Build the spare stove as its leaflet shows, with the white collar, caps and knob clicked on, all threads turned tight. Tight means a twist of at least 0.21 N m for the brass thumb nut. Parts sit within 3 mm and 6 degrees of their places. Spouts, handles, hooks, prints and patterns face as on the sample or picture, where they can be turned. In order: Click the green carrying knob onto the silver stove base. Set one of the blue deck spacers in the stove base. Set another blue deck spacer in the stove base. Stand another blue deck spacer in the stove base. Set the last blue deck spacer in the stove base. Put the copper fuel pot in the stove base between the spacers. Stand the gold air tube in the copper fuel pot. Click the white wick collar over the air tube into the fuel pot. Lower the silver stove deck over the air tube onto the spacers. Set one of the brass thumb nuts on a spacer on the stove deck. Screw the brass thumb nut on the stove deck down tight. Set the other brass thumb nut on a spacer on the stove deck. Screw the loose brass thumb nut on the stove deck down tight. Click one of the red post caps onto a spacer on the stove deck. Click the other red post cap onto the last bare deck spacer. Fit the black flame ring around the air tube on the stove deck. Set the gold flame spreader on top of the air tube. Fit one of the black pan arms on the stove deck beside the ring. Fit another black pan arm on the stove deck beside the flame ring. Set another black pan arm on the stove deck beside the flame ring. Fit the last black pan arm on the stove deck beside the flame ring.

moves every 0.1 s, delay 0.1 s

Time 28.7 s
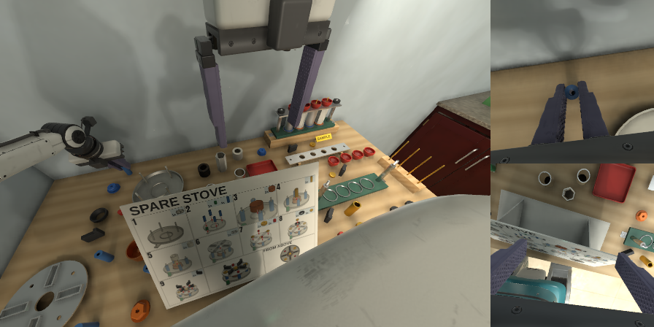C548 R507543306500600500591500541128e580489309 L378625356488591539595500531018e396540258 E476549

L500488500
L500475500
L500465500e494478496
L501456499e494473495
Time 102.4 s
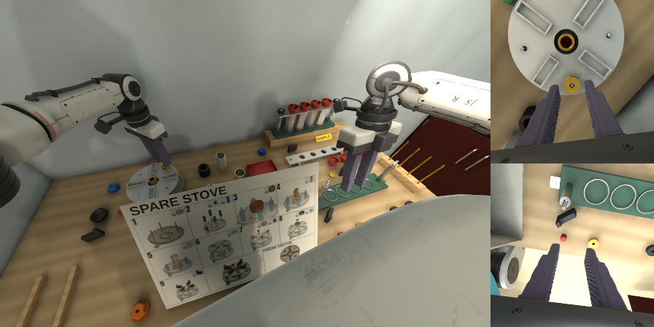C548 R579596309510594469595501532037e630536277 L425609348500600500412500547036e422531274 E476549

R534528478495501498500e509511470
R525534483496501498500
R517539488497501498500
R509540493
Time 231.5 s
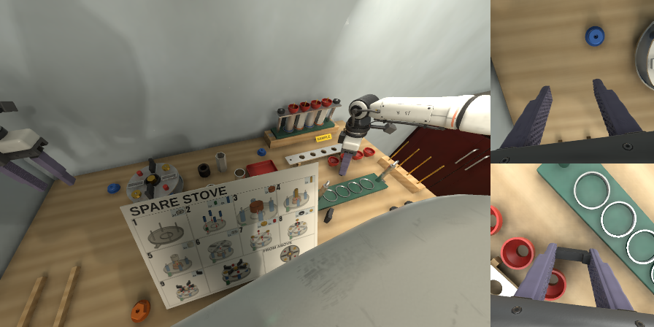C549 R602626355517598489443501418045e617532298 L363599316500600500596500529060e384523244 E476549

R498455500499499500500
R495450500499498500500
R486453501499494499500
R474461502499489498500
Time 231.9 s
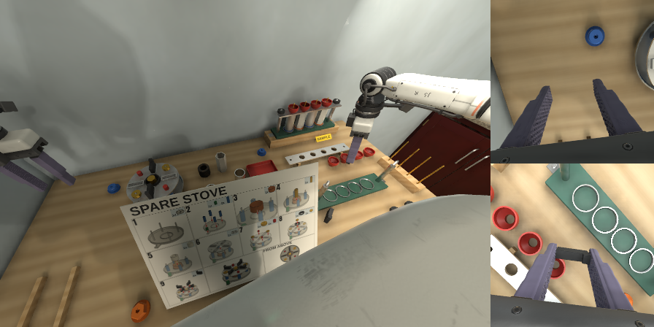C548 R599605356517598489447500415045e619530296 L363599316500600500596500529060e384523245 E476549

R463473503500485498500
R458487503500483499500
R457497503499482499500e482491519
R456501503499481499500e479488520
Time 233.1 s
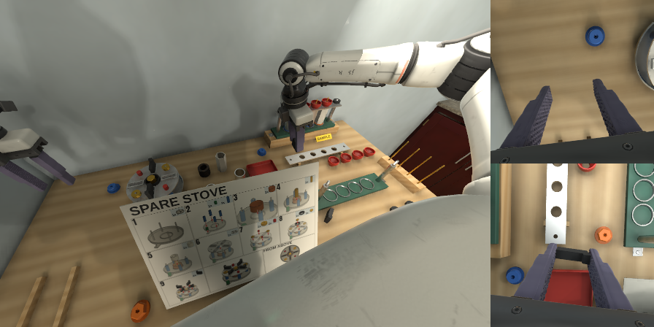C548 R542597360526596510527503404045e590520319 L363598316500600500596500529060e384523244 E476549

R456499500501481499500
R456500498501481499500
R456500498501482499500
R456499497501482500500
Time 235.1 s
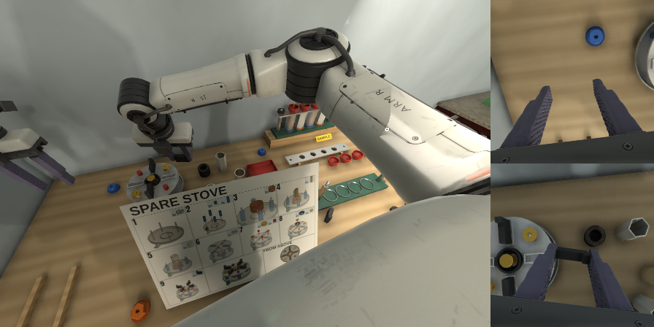C548 R443598341490593536599506513045e524522318 L363598316500600500596500529060e384523245 E476549

R465516489501485501500
R476524493501490501500
R487524496501495501500
R495517499500498501500
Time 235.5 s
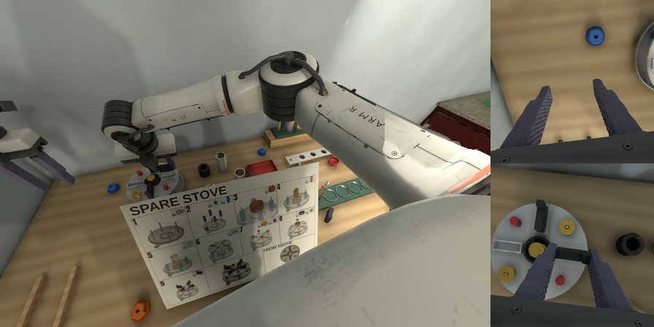C548 R431607338483592536595506529045e516529315 L363598316500600500596500529060e384523244 E476549

R499509500
hold
hold
R500500500
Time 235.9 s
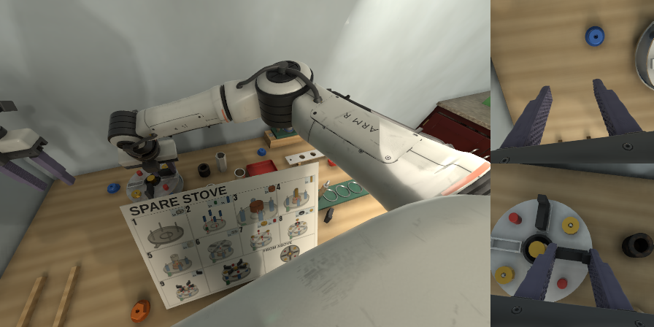C548 R431609338482592535595507530045e516530315 L363598316500600500596500529060e384523245 E476549

hold
R500502500
R500505501501499500500
R500506501
R500505500
R501503499
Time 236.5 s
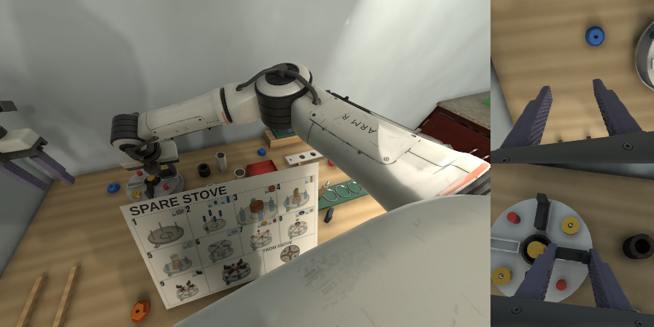C548 R431611338482592536595507531045e516531315 L363598316500600500596500529060e384523244 E476549

R502503498
R503503498
R504504498
R503505499497500498500
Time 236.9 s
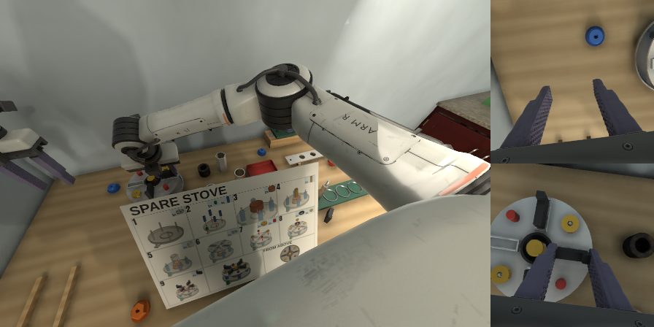C548 R432611338482591536595507531045e517531316 L363598316500600500596500529060e384523245 E476549

R501506501492500495500
R500507502489500492500
R498506503489500491500
R498503502492500493500
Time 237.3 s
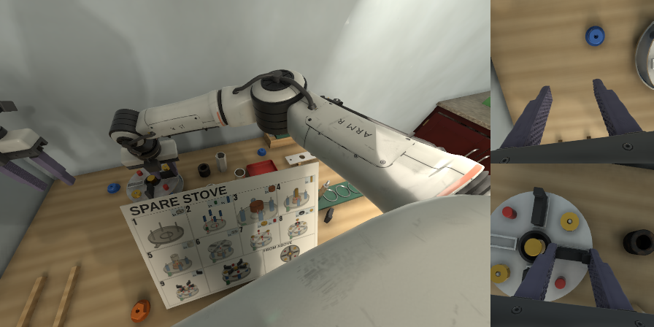C549 R431613338490596525595502531045e510535311 L363599316500600500596500529060e384523244 E476549

hold
hold
hold
hold
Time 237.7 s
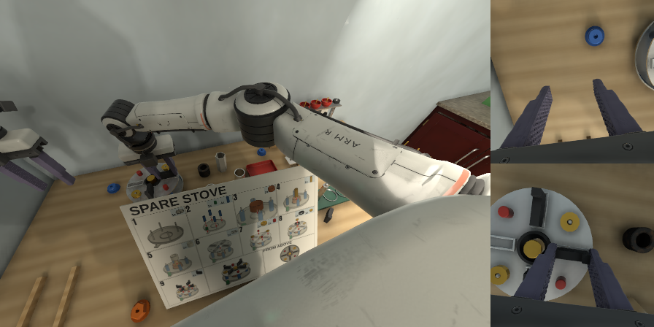C548 R431613338494598520595500530045e508535309 L363598316500600500596500529060e384523245 E476549

R500502501500500500510
hold
hold
hold
hold
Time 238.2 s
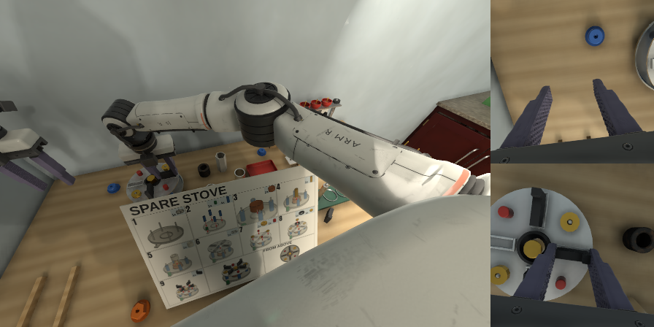C548 R431614338494598519595500530055e508536309 L363598316500600500596500529060e384523245 E476549

hold
R500496500
R500490500
R504481499
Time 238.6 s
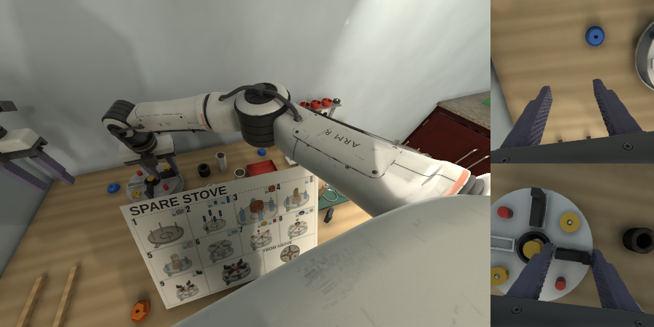C548 R431613338494598520595500530055e508535309 L363598316500600500596500529060e384523245 E476549

R512471496
R526468495499500500473
R541473495498502499500
R550478497497504499500e546477522
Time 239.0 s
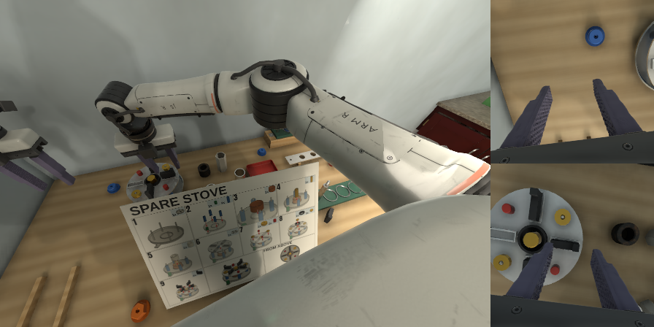C548 R439601337494598520595500530054e521525317 L363598316500600500596500529060e384523245 E476549

R552480499496505499500
R553481500495505498500
R554482501494505498500
R554483501494505498500
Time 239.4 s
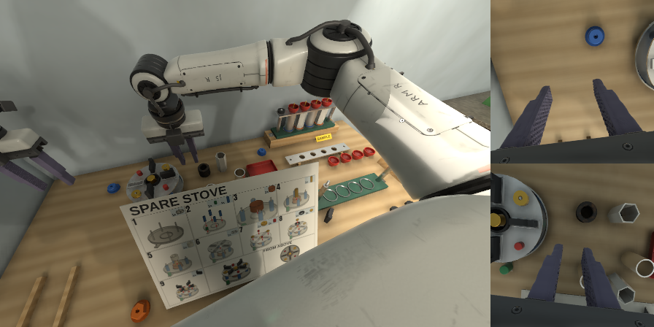C548 R462592336496599515597500523028e543518324 L363598316500600500596500529060e384523245 E476549

R554484500494506498500
R555486497494507498500
R555489495493508498500
R556493493491509498500
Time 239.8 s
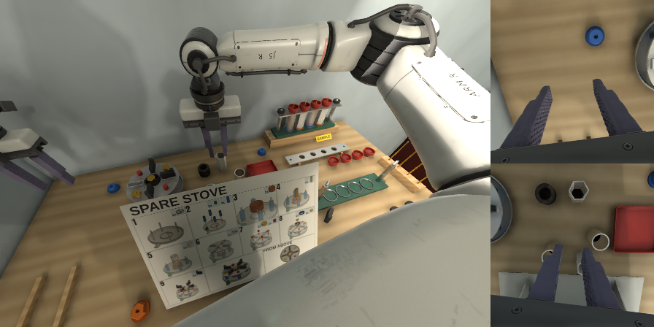C548 R486585336498600507599501514028e565516325 L363598316500600500596500529060e384523245 E476549

R556497491491509499500
R556499489491510499500e550504488
R555501488490511499500e549505484
R554504486489511500500
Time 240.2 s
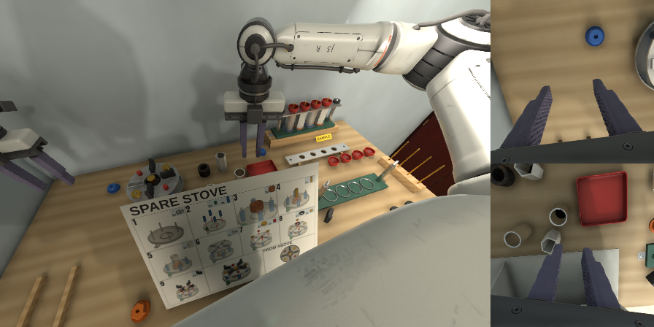C548 R510584332499600494600501499028e587519319 L363599316500600500596500529060e384523245 E476549

R554507485489512500500
R553508484489512500500
R551509482488512501500
R551510482488512502500
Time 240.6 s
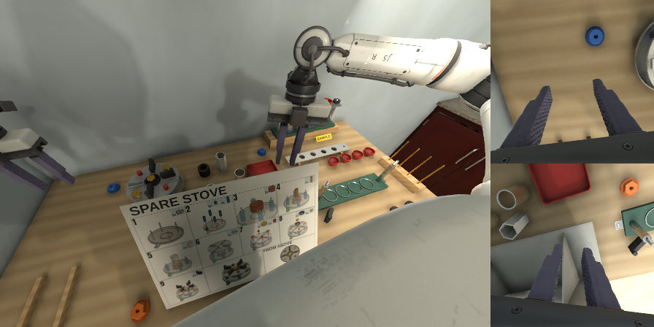C548 R534586325495598478598501481028e608525307 L363598316500600500596500529060e384523244 E476549

R550511482489513502500
R550511482489513503500
R549511482489512503500
R547514482490512503500
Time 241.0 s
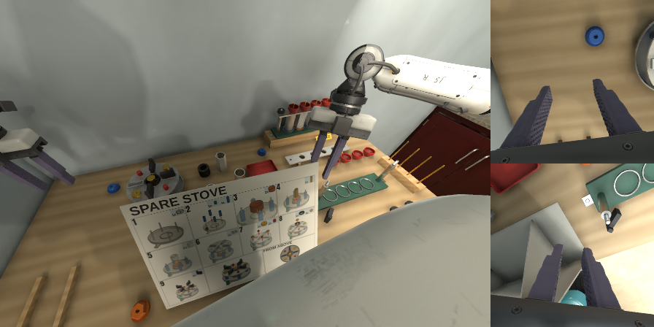C548 R556591317484592464592501462028e624532289 L363598316500600500596500529060e384523245 E476549

R543520484491512504500
R534528486492510504500
R521537490494507503500
R508541494496504501500
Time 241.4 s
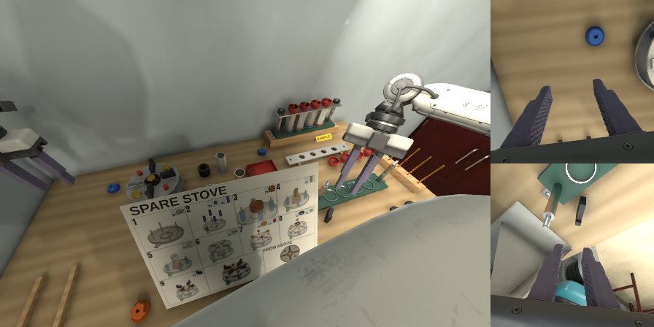C548 R573602310471585456585501447028e630535275 L363598316500600500596500529060e384523245 E476549

R498538497499502500500
R494529499
R495519501
R497510501
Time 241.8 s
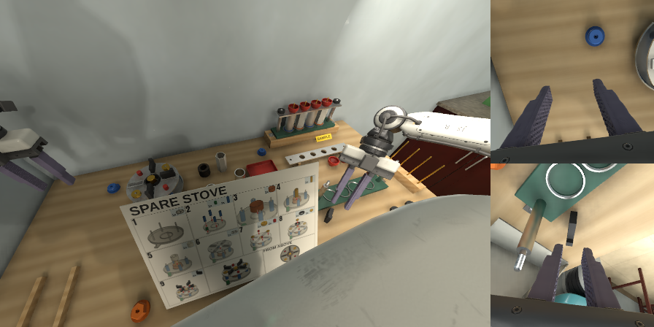C548 R573616309470584455583500444028e629535279 L363598316500600500596500529060e384523244 E476549

R498503500500500500500
hold
R500500500
hold
R500503500
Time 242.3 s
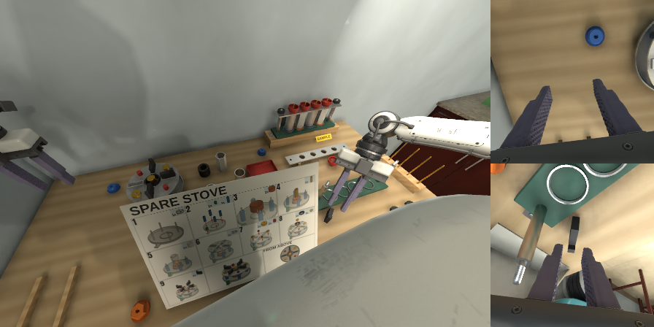C548 R572618309470584455583500444028e629535279 L363598316500600500596500529060e384523245 E476549

R500509500
R500516500500501500500
R500520500
R500519501
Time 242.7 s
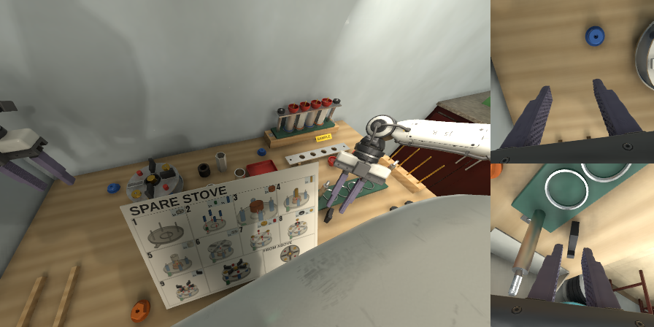C548 R572623309469584455583500444028e628535282 L363598316500600500596500529060e384523245 E476549

R500515501
R500510500
hold
hold
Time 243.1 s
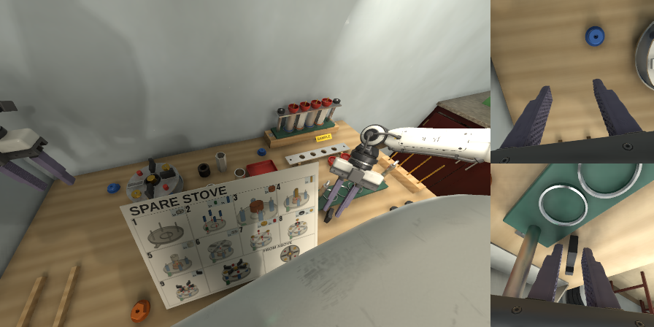C548 R572629309469584455583500444028e627535284 L363598316500600500596500529060e384523244 E476549

hold
R500500500500500500472
hold
hold
hold
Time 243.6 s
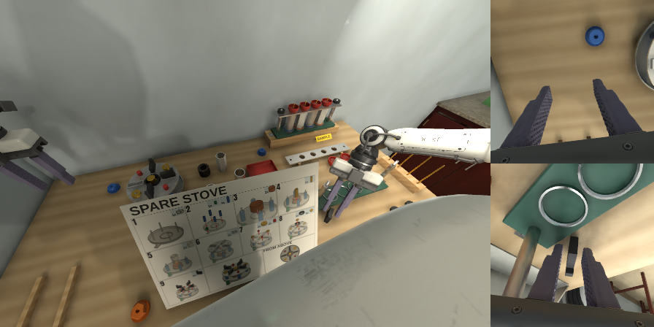C548 R572629309469584455583500444013e627535284 L363598316500600500596500529060e384523245 E476549

hold
hold
R500496500
R500490500
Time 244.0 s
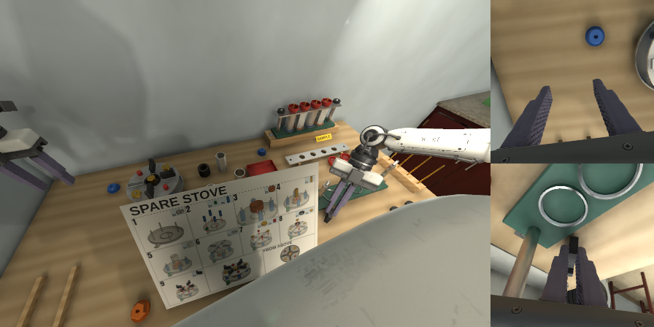C548 R572628309469584455583500444011e627535283 L363598316500600500596500529060e384523244 E476549

R500479500
R500466500
R498455501e506501485
R495449501e504502488
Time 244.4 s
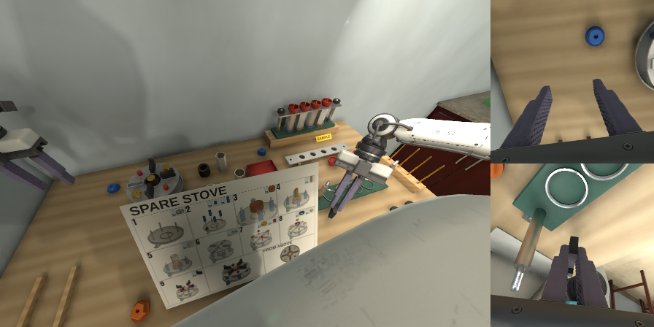C548 R572614309469584456583500444011e630534278 L363598316500600500596500529060e384523245 E476549

R486451503500501500500e499500499
R473457508500502500500e494497512
R461467511500503501500
R453479513500503501500
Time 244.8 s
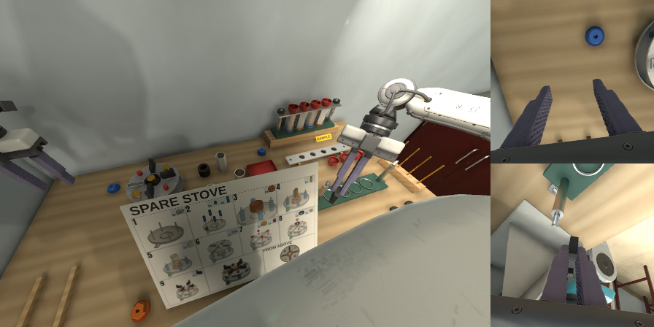C548 R561596312468585457581501441011e628534281 L363598316500600500596500529060e384523245 E476549

R448488514500504501500
R447492515501505502500
R447493516502505502500e477490531
R447493515502504501500
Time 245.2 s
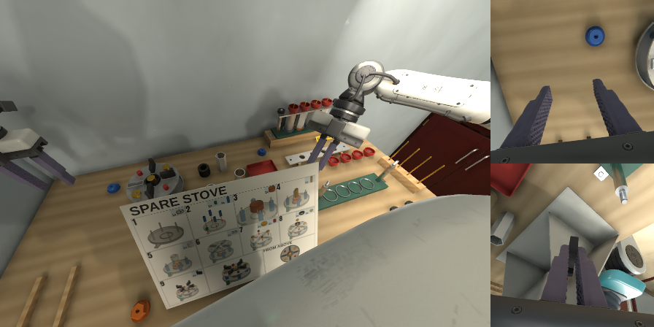C548 R538591318465584460577502437011e619531297 L363598316499600500596500529060e384523245 E476549

R447493515502505501500
R446494515501505502500
R446495513501505502500
R446496512502506501500e466492525
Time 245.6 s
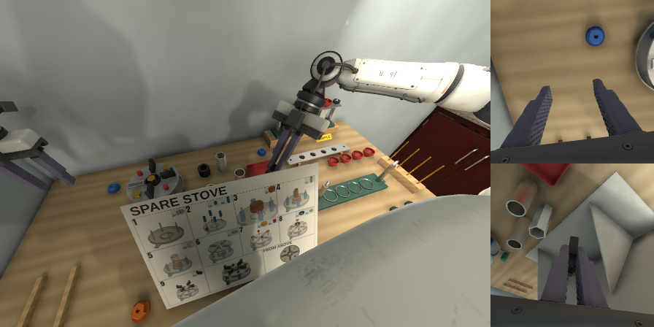C548 R514589324461585463573504432011e604527311 L363599316499600500596500529060e384523244 E476549

R446497511503506501500e465489522
R445498510502506502500
R445499509502507502500
R445499508503507501500
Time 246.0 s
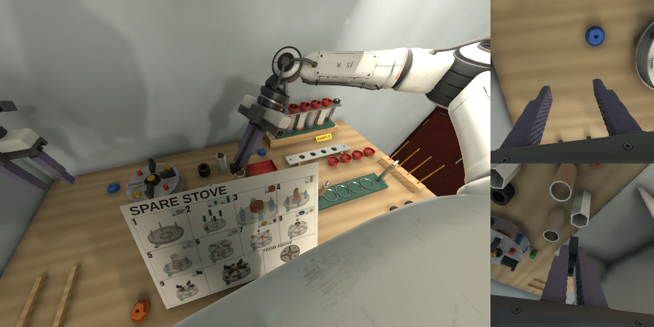C548 R490587328458585469566506426011e587524320 L363598316499600500596500529060e384523244 E476549

R445500506503507501500
R445502505503508502500
R445503504503508502500e458495508
R445504504503508501500e456493505
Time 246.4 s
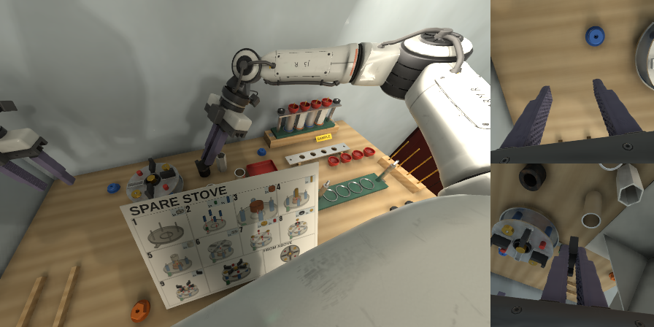C548 R465588330454586477558510419011e568522325 L363598316499600500596500529060e384523244 E476549

R445504503503508501500e453497503
R445505501503508502500e454499500
R445506500503509502500e454497496
R445506501503509501500
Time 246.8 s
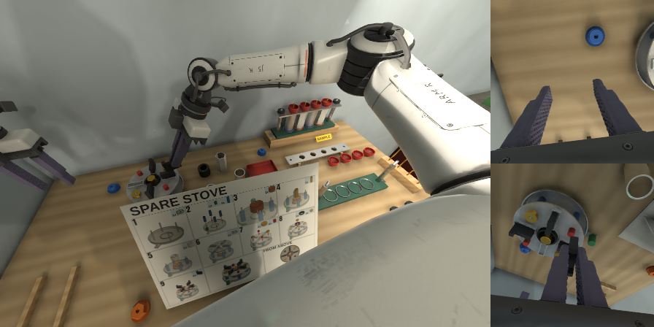C548 R441590330451586486548513413011e547521325 L363599316499600500596500529060e384523244 E476549

R446506501503508501500
R447507501504508501500
R450512501504508501500
R456520501503507501500
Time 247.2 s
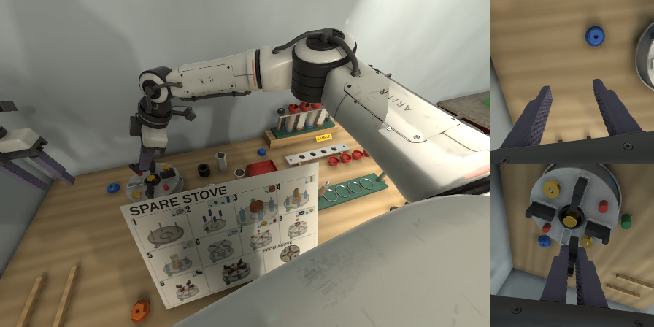C548 R417594329449586495537517409011e524523319 L363598316500600500596500529060e384523245 E476549

R467527502502506501500
R479530502502504501500
R490527502
R497519502
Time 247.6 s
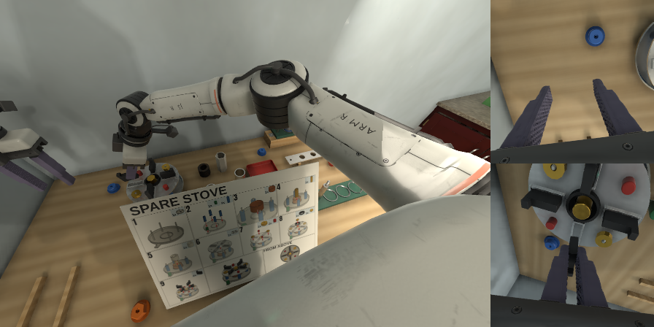C548 R407605329449586500532519407011e513531313 L363598316500600500596500529060e384523245 E476549

R499511502
hold
hold
hold
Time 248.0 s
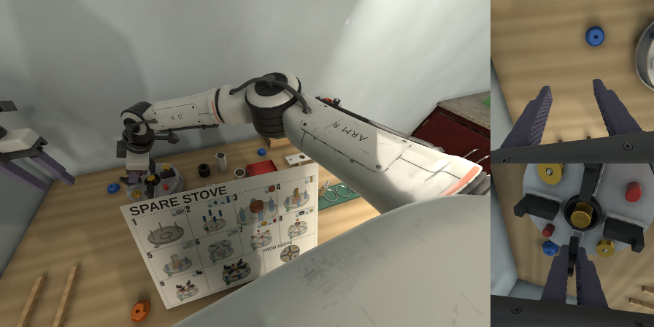C548 R406608330448586500532519407011e512533313 L363598316500600500596500529060e384523245 E476549

hold
R501502501500501500500
R501505501500502500500
R501505500
R500504499
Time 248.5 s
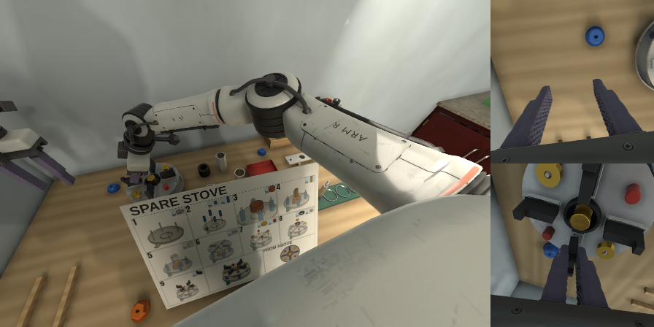C548 R407610330448586501530519407011e513534313 L363598316500600500596500529060e384523244 E476549

R499503499
R499502497
R499502496
R499503497499500499500
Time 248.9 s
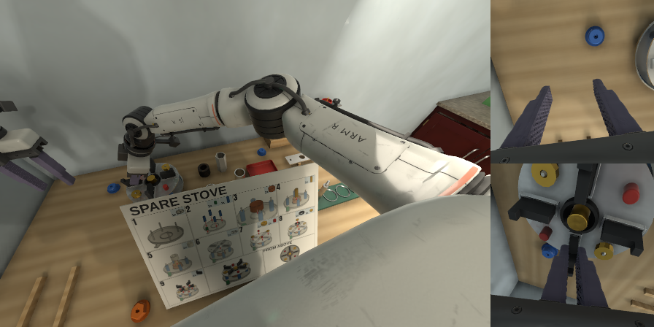C548 R406611329448586501530519406011e512534312 L363598316500600500596500529060e384523244 E476549

R499502498495500500500
R500503500489500500500
R500504502486500500500
R501504503488500501500
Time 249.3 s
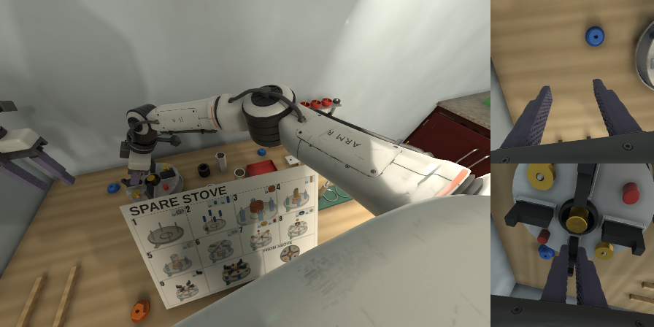C549 R406612330449585489530506405011e510540310 L363598316500600500596500529060e384523244 E476549

R501503502493500501500
hold
hold
hold
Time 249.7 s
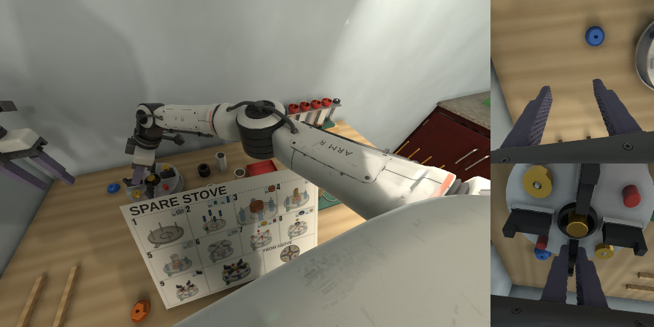C548 R406612330448584484530500405011e508543309 L363598316500600500596500529060e384523245 E476549

R500501501500500500510
hold
hold
hold
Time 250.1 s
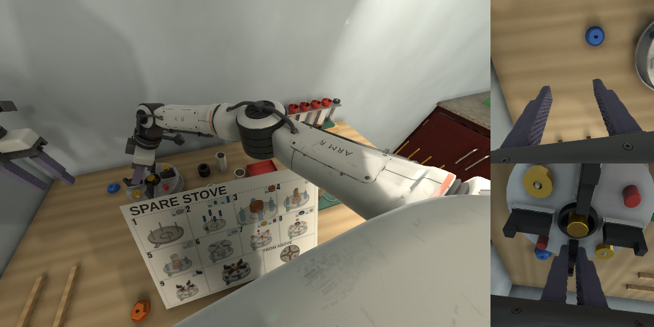C548 R407613330448584484530500405021e508543309 L363598316500600500596500529060e384523245 E476549

R500500500
hold
R500496500
R500490500
R501479501
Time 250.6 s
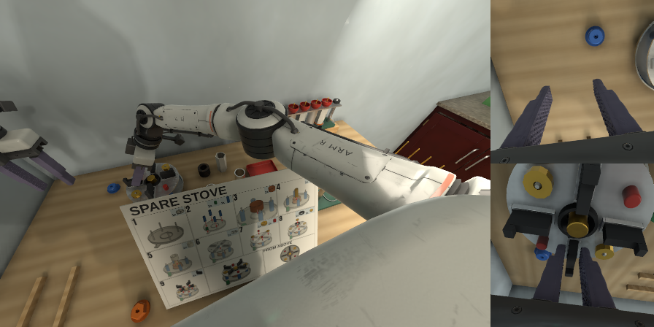C548 R407612330448584484530500405021e509541309 L363598316500600500596500529060e384523244 E476549

R502465501
R512460502
R528463505500500499500
R542471509500500498500
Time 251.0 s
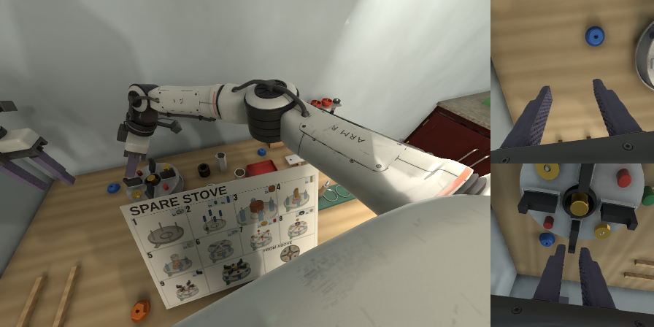C548 R411597331448584485529501404021e518531316 L363598316500600500596500529060e384523245 E476549

R550481510500500498500e550476522
R553487510500500498500
R552490510
R548492510500499498500
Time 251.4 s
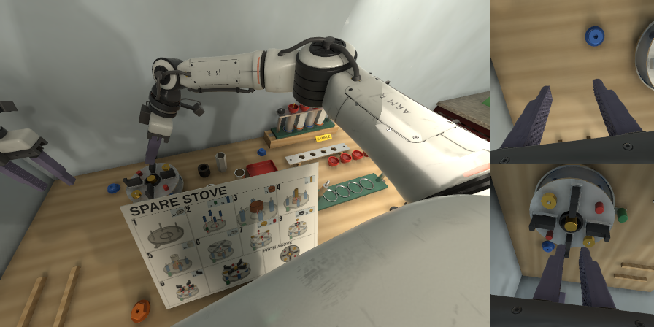C548 R432588336450585486529501404021e540522324 L363599316500600500596500529060e384523245 E476549

R540493508
R530495506499500498500
R519497504
R510498502
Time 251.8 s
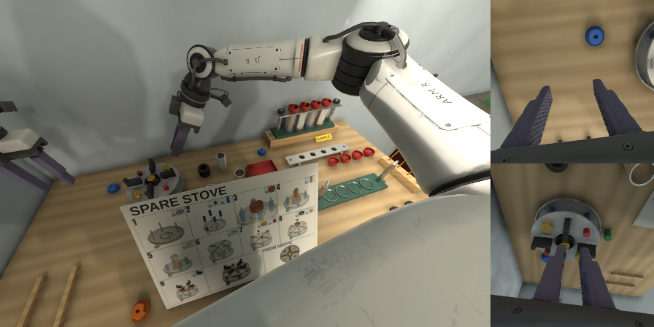C548 R448586339452586486529500404021e552520326 L363599316500600500596500529060e384523245 E476549

hold
hold
hold
hold
hold
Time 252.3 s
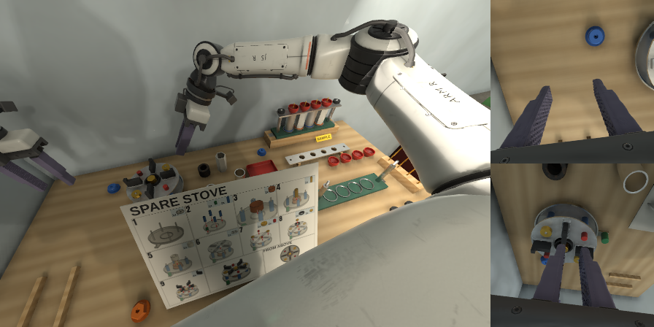C548 R450585339452586485529500404021e553520326 L363599316500600500596500529060e384523245 E476549

R500501500
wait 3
R500500500500500500540
R500500500500500500540
R500500500500500500540
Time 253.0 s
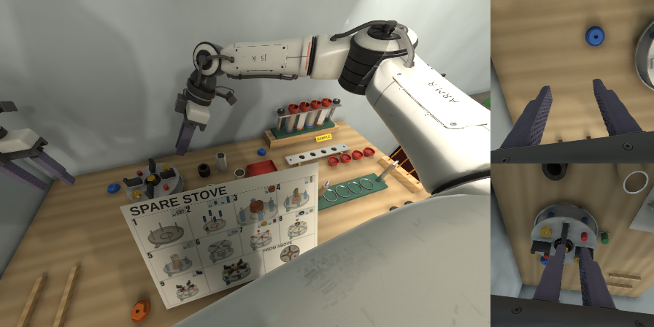C548 R450585339452587485529500404025e553520326 L363599316500600500596500529060e384523245 E476549

R500500500500500500540
R500500500500500500534
hold
hold
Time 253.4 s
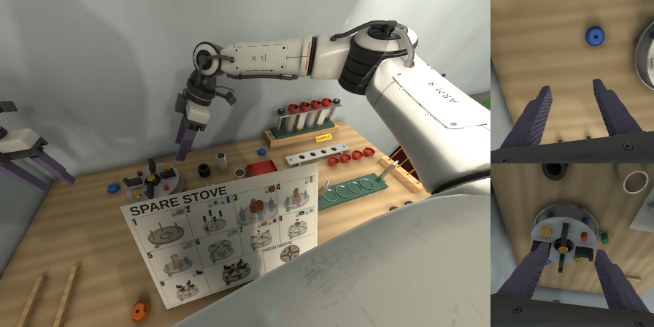C548 R450585339452587485529500404080e553520326 L363599316500600500596500529060e384523245 E476549

hold
hold
hold
hold
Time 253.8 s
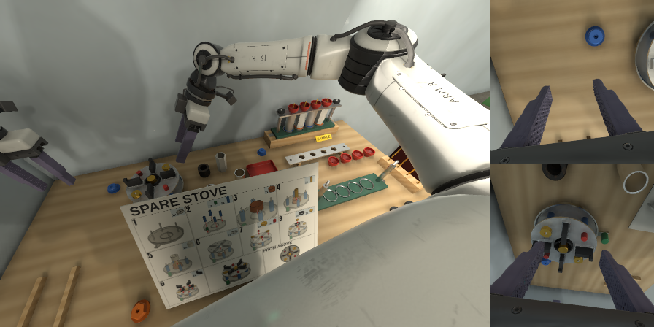C548 R450585339452587485529500404080e553520326 L363599316500600500596500529060e384523245 E476549

hold
hold
hold
